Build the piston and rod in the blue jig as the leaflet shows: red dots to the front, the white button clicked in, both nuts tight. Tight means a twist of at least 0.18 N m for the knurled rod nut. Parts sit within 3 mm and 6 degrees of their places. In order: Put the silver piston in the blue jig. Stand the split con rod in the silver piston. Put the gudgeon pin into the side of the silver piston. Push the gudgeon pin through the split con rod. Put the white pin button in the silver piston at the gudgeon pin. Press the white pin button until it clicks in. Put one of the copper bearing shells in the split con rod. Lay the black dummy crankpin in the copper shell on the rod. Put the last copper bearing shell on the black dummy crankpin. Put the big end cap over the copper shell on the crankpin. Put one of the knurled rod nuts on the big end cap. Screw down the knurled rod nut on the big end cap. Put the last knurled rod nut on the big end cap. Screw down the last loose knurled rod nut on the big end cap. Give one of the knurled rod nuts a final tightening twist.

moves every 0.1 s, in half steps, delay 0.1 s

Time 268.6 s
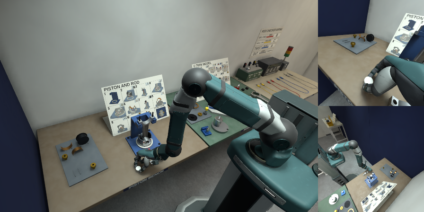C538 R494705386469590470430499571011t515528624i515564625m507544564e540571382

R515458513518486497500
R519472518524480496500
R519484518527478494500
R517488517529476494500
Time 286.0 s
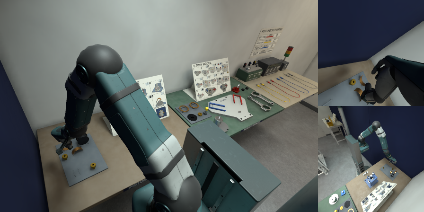C538 R406675391495599512417490555019t517523606i517570607m506544574e470552345

R467550566479530508500
R467554566479532508500
R469558566479530508500
R473568558483526509500
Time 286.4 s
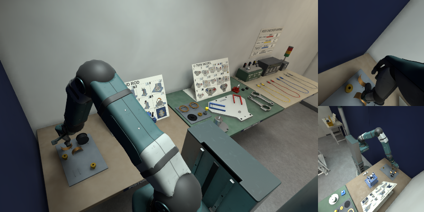C538 R399686404491600497432496573019t517523606i517570607m506544574e464566354

R480574547487522507500
R488568527494512506500
R495556510498504502500
R502532502
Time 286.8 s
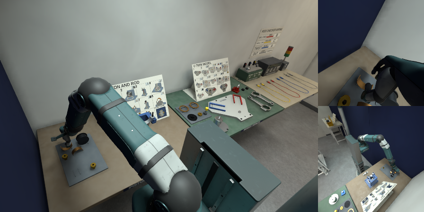C538 R395701412487599490442500582019t517523606i517570607m506544574e461581359

hold
hold
R500500500
R500502500
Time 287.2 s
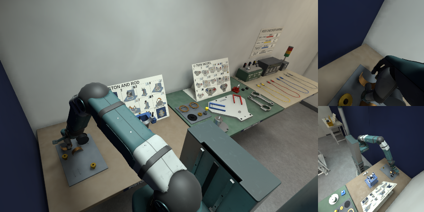C538 R395703412487599490442500582019t517523606i517570607m506544574e461582359

R498516500500500502500
R498528500
R498532498
R498530496
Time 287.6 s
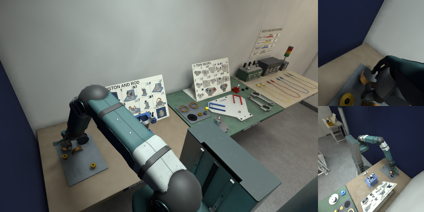C538 R395707412487599491442500582019t517523606i517570607m506544574e460586360

R496524498
R496518498
R498510498
hold
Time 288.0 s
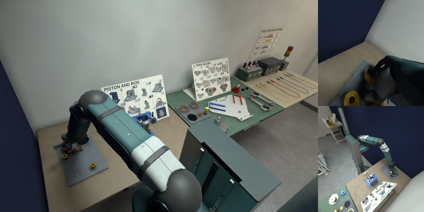C538 R394712411486599490442500582019t517523606i517570607m506544574e459590360

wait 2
Rt500504501i500496501
hold
Ri500495500
Rt501503500i501495500
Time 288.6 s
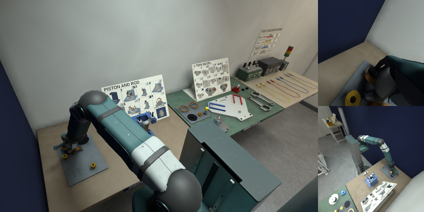C538 R394712411486599490442500582014t517526606i517567608m506543574e459590360

Rt500502500i500495500
Rt500498500i501495500
Ri500495500
Ri501495500
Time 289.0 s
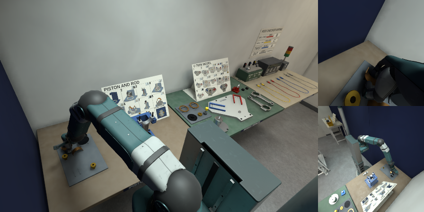C538 R394712411486599491442500582010t517527606i518561608m506543574e459590360

Ri501495500
Ri501495500
Ri499500500
Rt500503500i500499499m500500499
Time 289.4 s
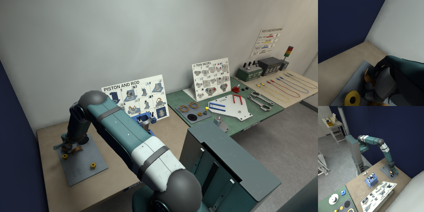C538 R394712412486599491442500582010t517525606i519557608m506543574e459590360

Rt500504499i500498498m500500497
Rt500504499i501497498
Ri501496498m500500497
Rm500500497
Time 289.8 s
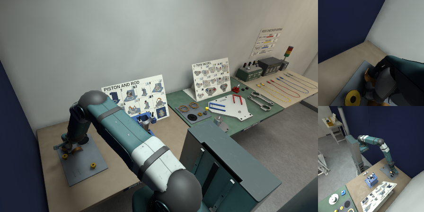C538 R394712411486599490442500582009t518528606i519559608m506544571e459590360

Rm500500497
hold
R500496500m500500497
R500480500
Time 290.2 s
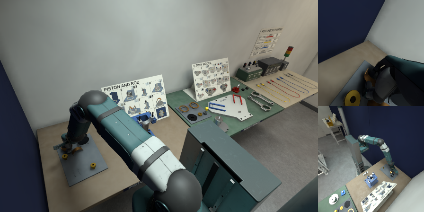C538 R394712411486599490442500582008t518528607i519559608m506544567e459589360

R504454500
R514428497500502500500t499501499i500496498m500501499
R529414492t499500499m500501500
R545410488500504500500m500500501
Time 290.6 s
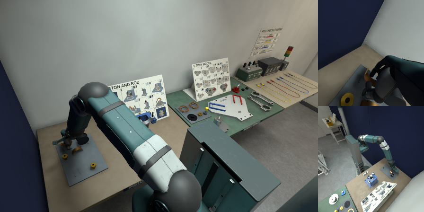C538 R397699411486599491443499582009t517528607i518559608m506544566e462577358

R555410484500504500500m500500502
R560408483500504498500t500502499
R560406483498504498500
R557406485498506498500i501496498m500500499
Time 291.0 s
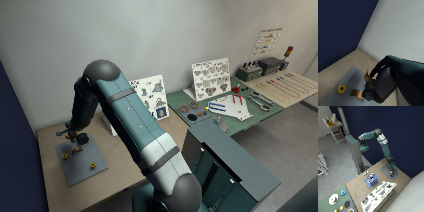C538 R409679407486599492446499584009t517527607i518558608m506544567e472557353

R553414486t500503498
R545424488500504498500m500500498
R531446490
R514474497498502498500
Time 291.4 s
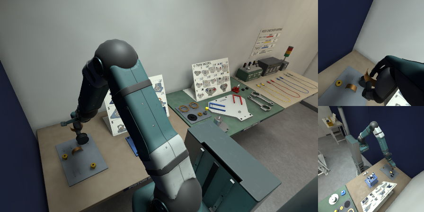C538 R418663405486599492448499585009t518528607i519559608m506544565e481543346

R504494500t499501499
Rt499500499i500496498m500500501
R500500500500500500500
Rm500500502 B497500500
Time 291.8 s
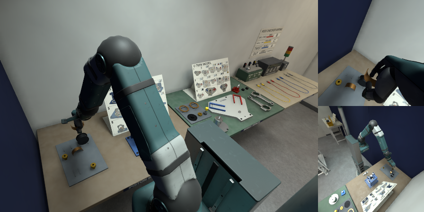C538 R418663405486599492448500586009t517527606i518558608m506544566e482543346

Rt500501499 B489500500
B477500500
B465500500
B455500500
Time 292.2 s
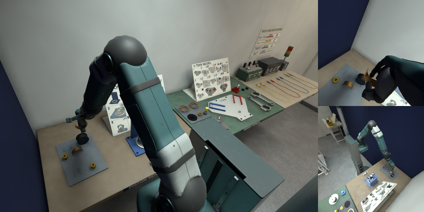C538 R426663409486599492448500586009t517527606i518558608m506544567e489543350

B446500501
B439500501
B435500500
B434500500
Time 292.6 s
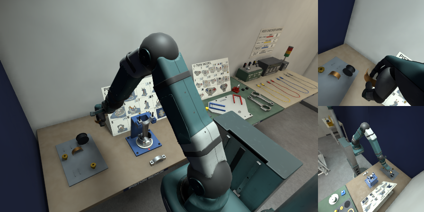C538 R447663422486599492448500586009t517527606i518558608m506544567e510543363

B434500500
B436500501
B442500500
B450500500
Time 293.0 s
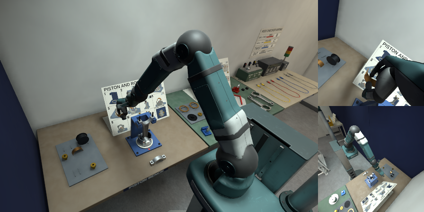C538 R470663436486599492448500586009t517527606i518558608m506544567e533543378

R498500498 B459500500
B469500501
B481500500
hold
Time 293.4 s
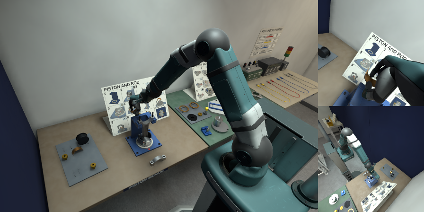C538 R482663444486599491448500585009t517527606i518558608m506544567e544543385

hold
hold
hold
hold
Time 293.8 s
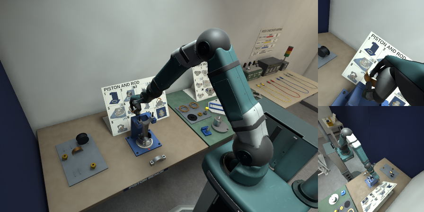C538 R481663443486599492448500586009t517527606i518558608m506544567e545543385

hold
hold
R519484493
R541470487502500498500
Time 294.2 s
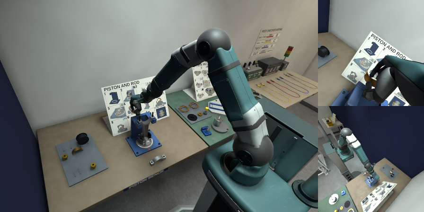C538 R482662443486599492448500586009t517527606i518558608m506544567e546542384

R557468468
R560476453
R554494450500500498500
R544512457
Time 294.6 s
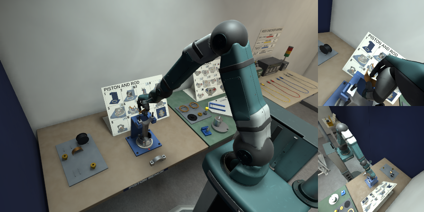C538 R494657435487599493448499586009t517527606i518558608m506544567e553534378

R524528476
R509534493500498500500
R500524500
R500508500500500500500
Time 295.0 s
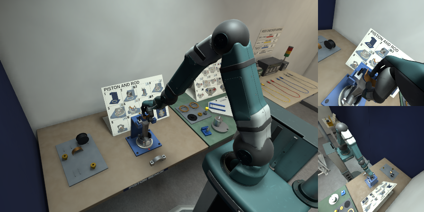C538 R497663432488599494448499585009t517527606i518558608m506544567e552535379

hold
hold
R500508500498500500500
R500518500496502498500
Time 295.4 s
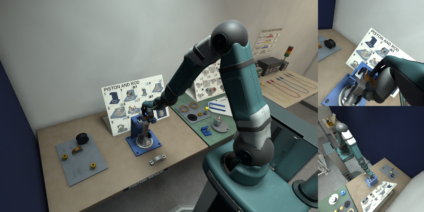C538 R498663432488599493448499586009t517527606i518558608m506544567e552536379

R500522500
R500522500
R500520500
R500518500
